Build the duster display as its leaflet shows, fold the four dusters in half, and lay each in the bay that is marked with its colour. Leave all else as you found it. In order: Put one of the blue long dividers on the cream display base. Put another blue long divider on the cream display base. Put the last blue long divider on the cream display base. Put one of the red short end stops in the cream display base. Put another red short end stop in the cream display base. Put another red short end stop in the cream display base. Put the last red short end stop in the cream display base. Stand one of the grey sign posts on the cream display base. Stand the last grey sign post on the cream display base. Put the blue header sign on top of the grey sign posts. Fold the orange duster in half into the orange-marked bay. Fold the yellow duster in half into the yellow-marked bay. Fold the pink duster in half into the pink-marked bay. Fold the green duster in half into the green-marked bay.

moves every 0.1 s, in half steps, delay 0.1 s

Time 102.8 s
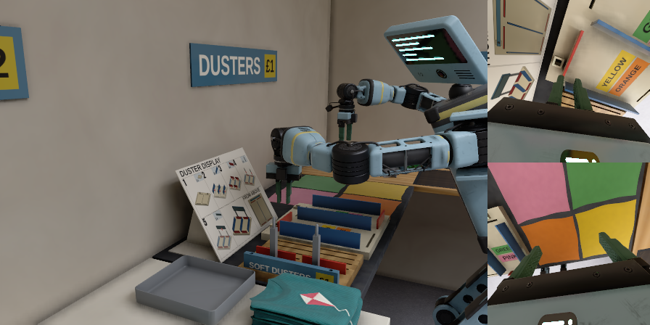C513 R606579706500600499546501589110e682531716 L528609588500600499596500473020e567561521

L485502451496468499500
L485500451496468499500
L488502454496468497500
L486500454496466499500
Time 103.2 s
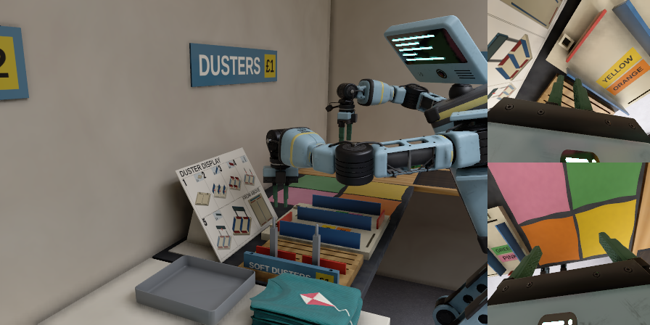C513 R606579706500600499546501589110e682531716 L525609577502600496600498498020e568561515

L486500454496466499500
L487500452498468500500
L487500452498468500500
L487500452496468497500
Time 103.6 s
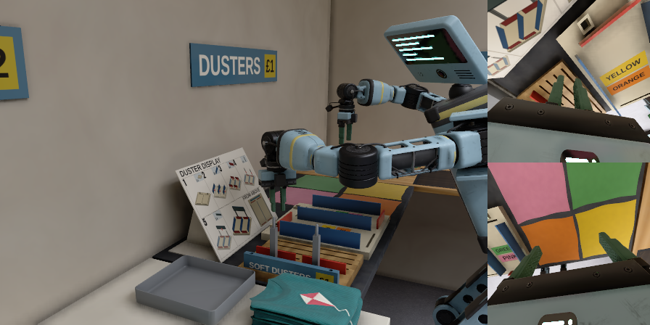C513 R606579706500600499546501589110e682531716 L522609567503600495597498523020e569561509

L487500452496466497500
L486500454496466499500
L486500454496468499500
L486500454496468499500
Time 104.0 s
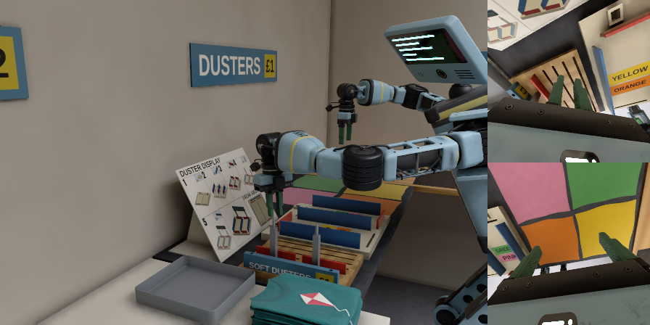C513 R606579706500600499546501589110e682531716 L519609557506600494588498547020e570561504

L487500452496468499500e504494482
L487500452498468500500e505490480
L486498454498468500500
L486500454496466499500
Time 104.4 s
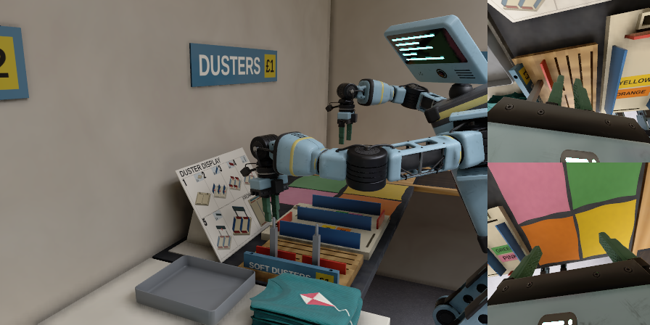C513 R606579706500600499546501589110e682531716 L516609546508599493574498568020e571559500

L486502456496468499500
L486504456496468497500
L489516460498472498500
L491534466498478500500
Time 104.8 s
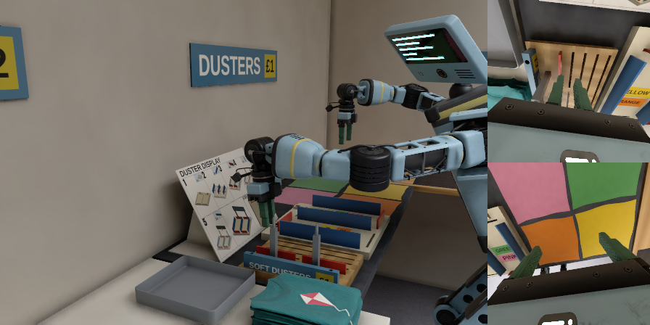C513 R606579706500600499546500589110e682531716 L513610536511599493555499584020e572560498

L495554479498486502500
L499566492
L500562500
L500550502
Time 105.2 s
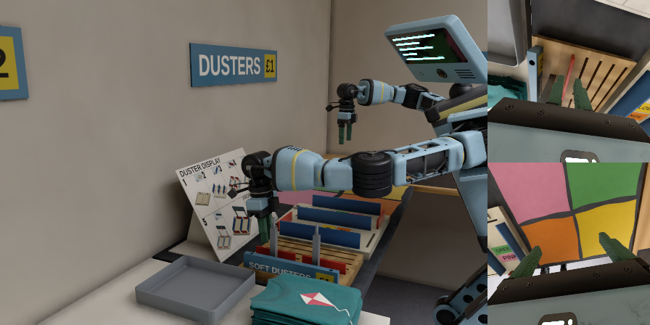C513 R606579706500600499546500589110e682531716 L512622532512599494547500588020e573565498

L500534500
L500520498
hold
L500502500
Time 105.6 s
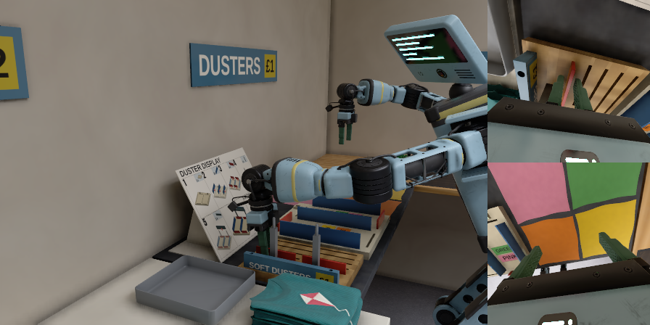C513 R606579706500600499546500589110e682531716 L512629532512599494547500588020e573567499

hold
hold
L498500502
L498500502500500498480
hold
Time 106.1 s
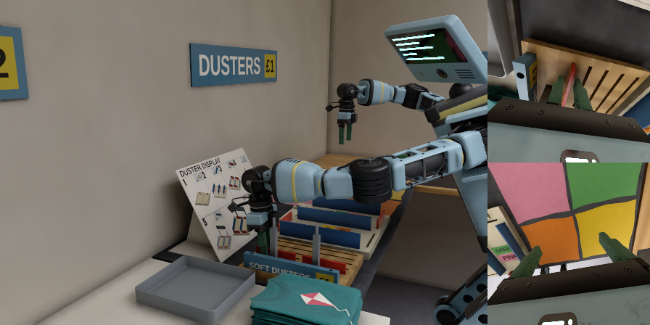C513 R606579706500600499546500589110e682531716 L512629533512599494548500588011e573567499

hold
hold
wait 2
L500494500
L500486500
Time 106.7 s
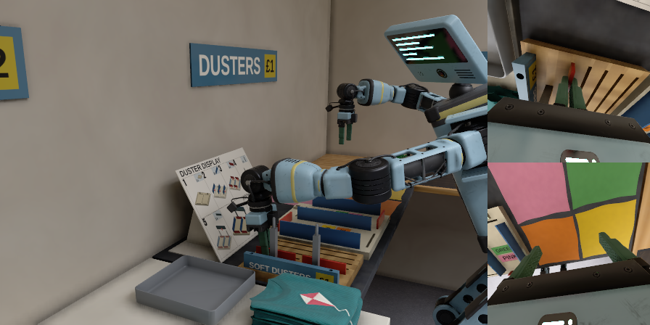C513 R606579706500600499546500589110e682531716 L512629533512599494548500588005e573567499

L500472500
L500460500e499478494
L500444500e497472494
L502436502500502500500e499470492
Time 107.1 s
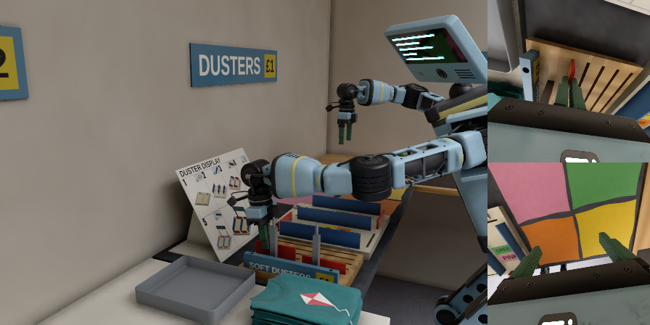C513 R606579706500600499546500589110e682531716 L512622533512599494548500588005e572563498

L514438514500508500500e501478490
L530448528500514500500e504484486
L547472541500522498500
L557490552500528498500
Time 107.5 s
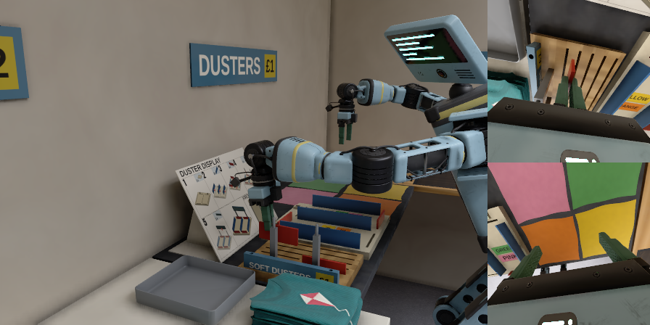C513 R606579706500600499546500589110e682531716 L516609537511599493554500584005e573559495

L563500557500530500500
L563502555500530500500
L565502552500532498500
L568500550500532498500
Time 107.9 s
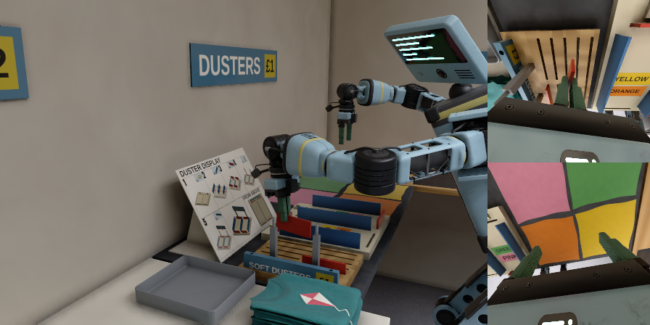C513 R606579706500600499546500589110e682531716 L530609549509599490572501569005e574561494

L565498541500532498500
L562500533500532498500e500496498
L559500524500532500500
L558500520500532500500
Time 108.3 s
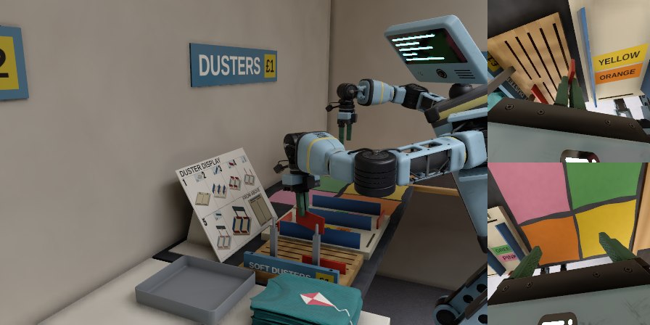C513 R606579706500600499546500589110e682531716 L545609557506599488587500549005e574561494

L558500518500532498500
L559500514500532498500
L561500513500532498500
L561500513500530500500
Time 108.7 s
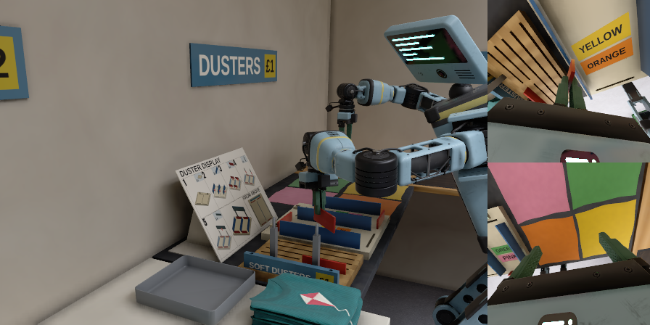C513 R606579706500600499546500589110e682531716 L558609561503599487597500526005e574561493

L561500513500532500500
L559500512500532498500
L561500513500532498500
L561498511500532500500
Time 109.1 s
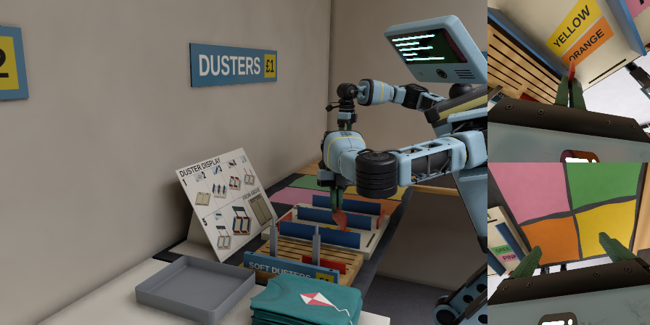C513 R606579706500600499546500589110e682531716 L571609563500599486600500502005e574563494

L561498511500532500500
L561500513500532498500e493500521
L561500515500532498500e490492527
L559500514500532500500e486482526
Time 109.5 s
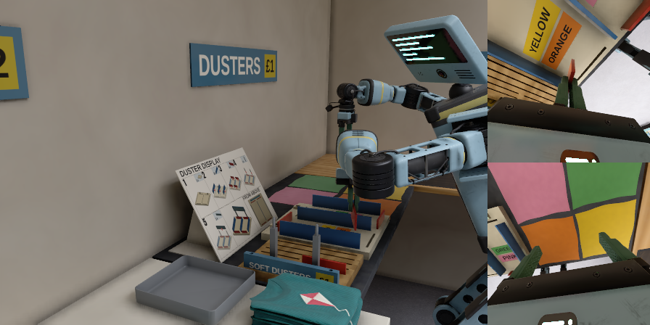C513 R606579706500600499546500589110e682531716 L585609566497599487597500477005e572562498

L559502512500532500500e488488531
L555506510500530500500
L539526508500522498500
L526546504498512498500
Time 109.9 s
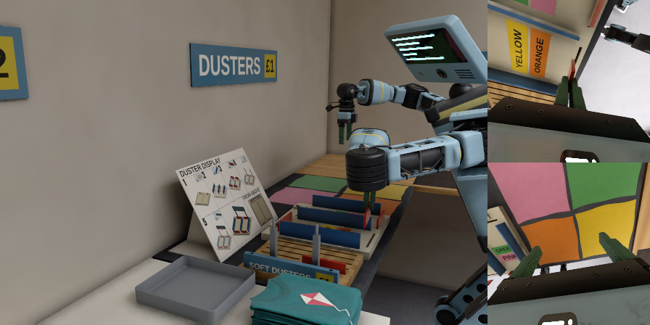C513 R607579706500600499546500589110e682531716 L597610568493599488589501455005e570563504

L512550502500504500500
L504544501
L500530500
L500518500
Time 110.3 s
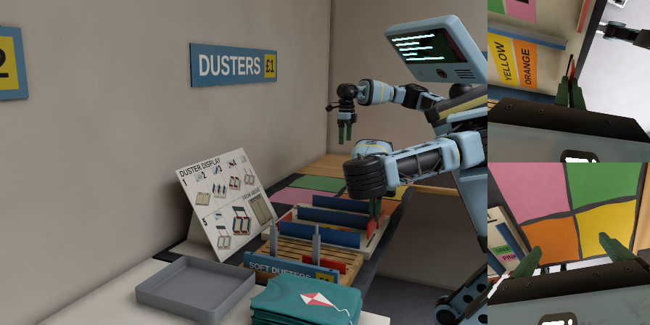C513 R606579706500600499546500589110e682531716 L599620568493599488588500452005e571568505

L498508500
hold
L500500500
hold
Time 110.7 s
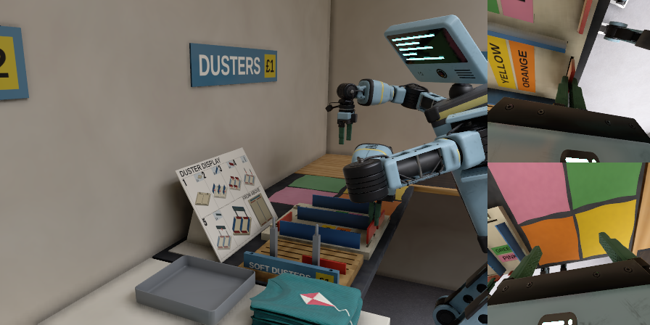C513 R606579706500600499546500589110e682531716 L599622569493599488588500452005e571569504

hold
L500502500
L498506500
L498510500
L500512500498500502500
L500512500
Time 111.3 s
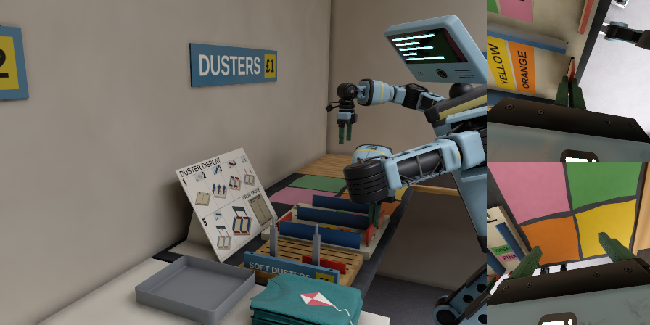C513 R606579706500600499546500589110e682531716 L599624568493599488588500452005e572570505

L500512500
L500514500
L500514500
L500512500
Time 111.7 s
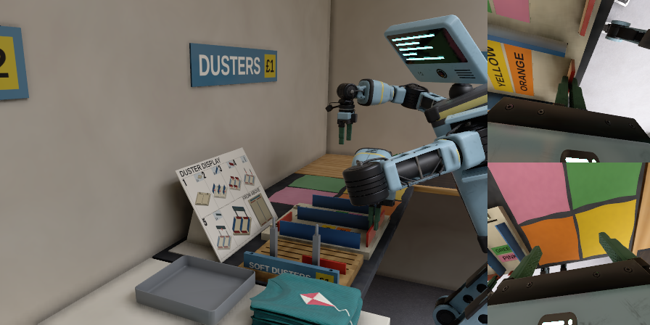C513 R606579706500600499546500589110e682531716 L599627569493599487588500452005e572571505

L500512500
L500510500
L500508500
hold
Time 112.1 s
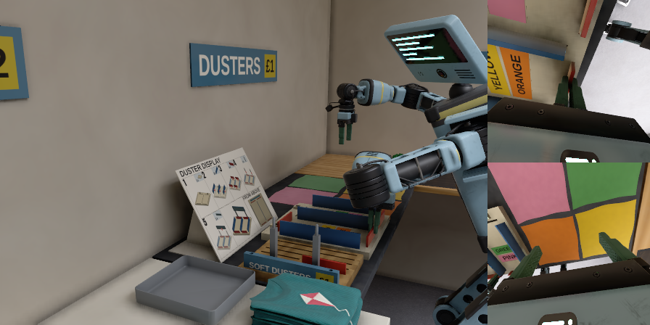C513 R606579706500600499546500589110e682531716 L599629569493599487588500452005e572572505

hold
L500502500
L500500500500500500515
hold
hold
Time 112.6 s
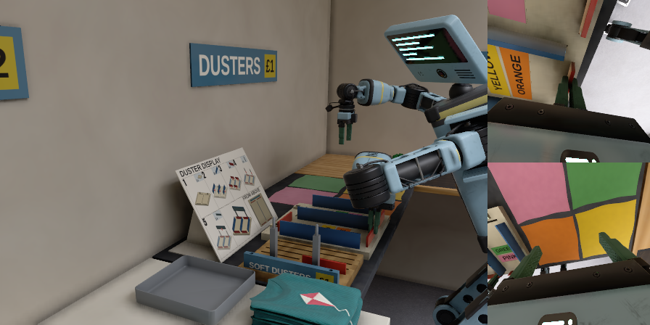C513 R606579706500600499546500589110e682531716 L599629569493599488588501452016e572572505

hold
hold
hold
L500492500
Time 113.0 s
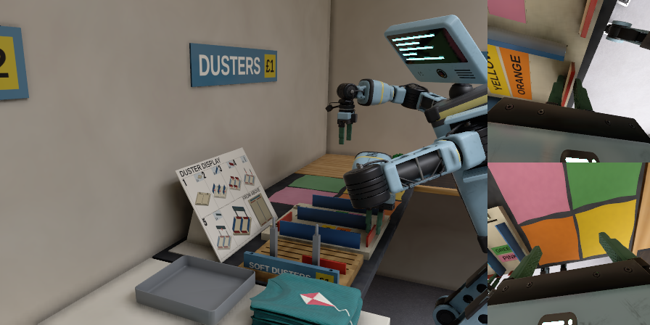C513 R606579706500600499546500589110e682531716 L599629569493599488588501452020e572572505

L500484500
L500470500
L500456500
L500440500e490462503
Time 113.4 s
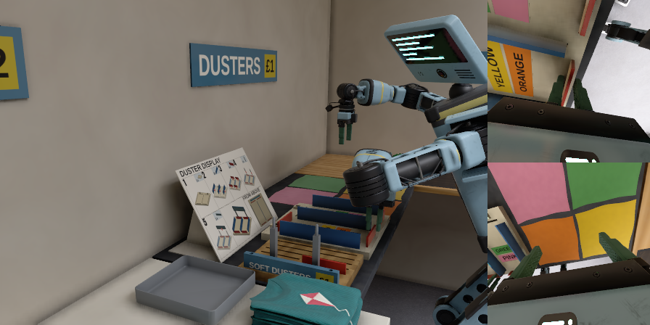C513 R606579706500600499546500589110e682531716 L599624569493599488588501452020e571569505

L498430500500498498500
L489440490502490500500
L478458481504480501500
L470480472506472501500
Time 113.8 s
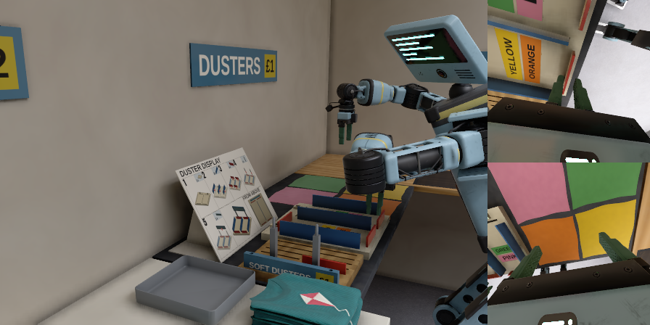C513 R607579706500600499546501589110e682531716 L597611567493599488590501457020e571561501

L464494469506468503500
L464500467506468503500
L464500467508468503500
L465500465508468503500
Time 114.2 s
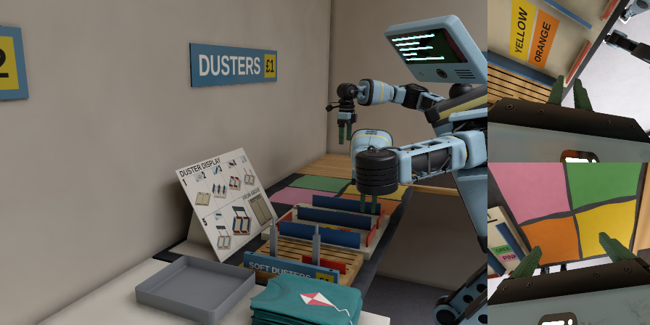C513 R606579706500600499546501589110e682531716 L590609560494599492598504480020e577560488

L465500463508468501500
L463500461508468501500
L463500459506468503500
L467500459506468503500
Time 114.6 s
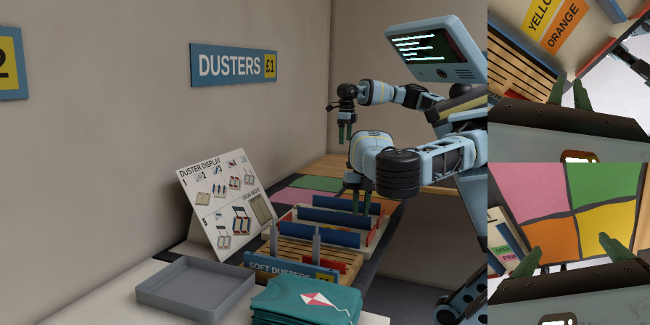C513 R606579706500600499546501589110e682531716 L582609552494600496600506505020e585557475

L470500457508468503500
L470500457508468503500
L470500457506466503500
L472500456506468503500
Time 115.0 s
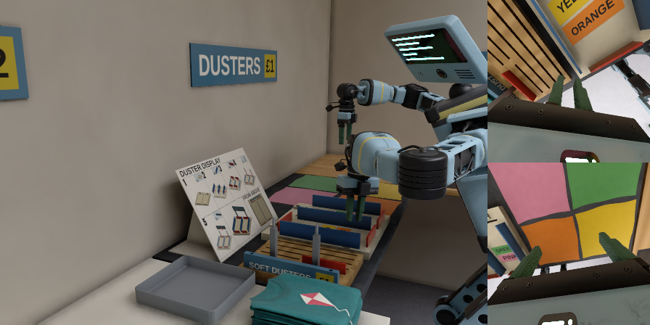C513 R607579706500600499546501589110e682531716 L575609543493600500595507530020e594555466

L472500454508468503500
L472500452508468503500
L473500450508468501500
L471500449508466501500
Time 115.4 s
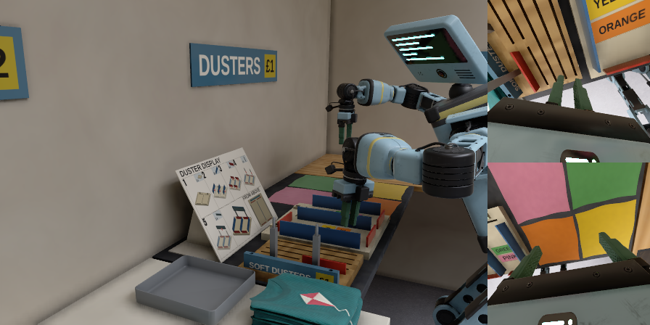C513 R606579706500600499546501589110e682531716 L569609532491600504585506552020e604551458

L471500449506466503500
L471498449506468503500
L471498449508468503500
L471500449508468503500e532494484
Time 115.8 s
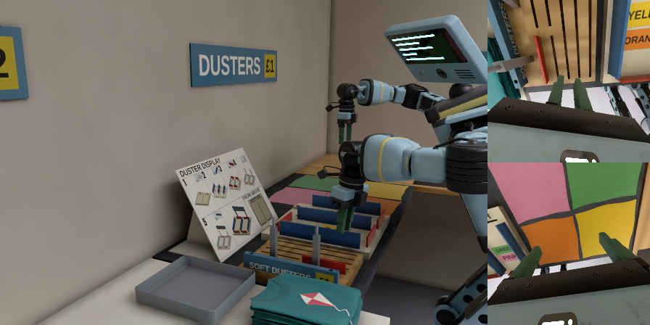C513 R606579706500600499546501589110e682531716 L562609521488599506569504572020e613548453

L473504450506468503500e530498486
L476516456506472503500
L481534463504478501500
L489556478502486500500
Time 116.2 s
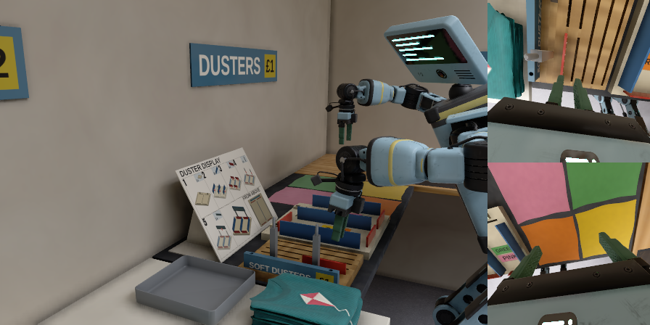C513 R607579706500600499546501589110e682531716 L557612511485599508551501586020e618547451

L497568494
L500564500
L500550500
L500534498
